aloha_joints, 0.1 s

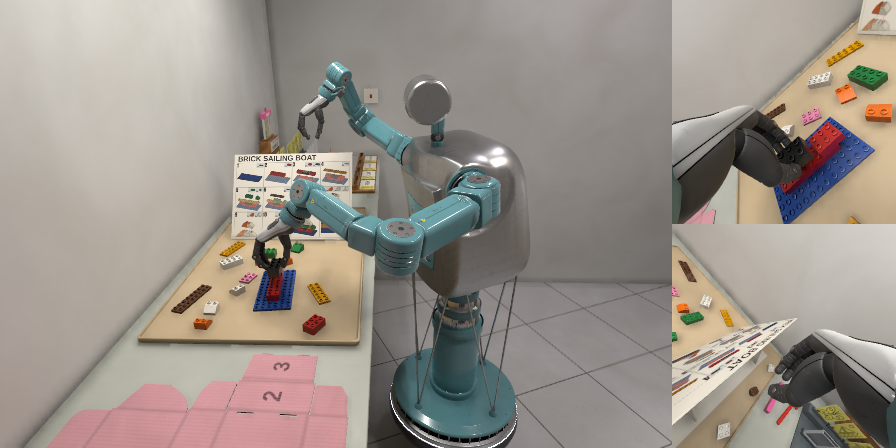R joints 131 70 -66 114 91 -110 49, 426 -349 324, -1 0 -100, 99 -14 -1, 16, tips 15 31 124, 21 63 125, 4 62 125. L joints 96 37 -76 100 59 -77 50, 605 136 92, 0 0 -100, -98 22 0, 27, tips 15 -25 124, 21 -66 125, 4 -68 125. Torso joints 217. Base. Camera 591 1127 617, -14 -91 -40, -98 18 -5
[1.676, 0.648, -1.322, 1.741, 1.032, -1.339, 0.868, 0.28, 0.015, -0.025, 0.124, 0.021, -0.066, 0.125, 0.004, -0.068, 0.125, 2.289, 1.216, -1.146, 1.984, 1.591, -1.925, 0.863, 0.17, 0.015, 0.031, 0.124, 0.021, 0.063, 0.125, 0.004, 0.062, 0.125, 0.217, 0.000, 0.000, 0.000]

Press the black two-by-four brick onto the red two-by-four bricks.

[1.674, 0.650, -1.323, 1.742, 1.030, -1.337, 0.868, 0.13, 0.016, -0.039, 0.121, 0.021, -0.057, 0.123, 0.004, -0.064, 0.124, 2.289, 1.216, -1.146, 1.984, 1.591, -1.925, 0.863, 0.17, 0.015, 0.031, 0.124, 0.021, 0.063, 0.125, 0.004, 0.063, 0.125, 0.217, 0.000, 0.000, 0.000]
